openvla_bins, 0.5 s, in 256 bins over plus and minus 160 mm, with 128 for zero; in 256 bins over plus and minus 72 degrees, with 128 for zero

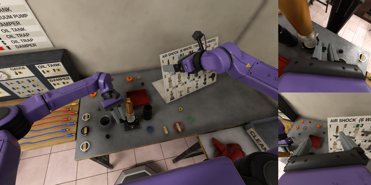R 157 -132 555, -48 -12 87, 79 -49 37, 94. L -92 133 607, 38 90 20, -84 43 -33, 22. Base. Camera 651, 0 -60 -80

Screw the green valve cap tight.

128 128 128 128 128 128 255 129 128 129 128 80 66 60 128 128 128
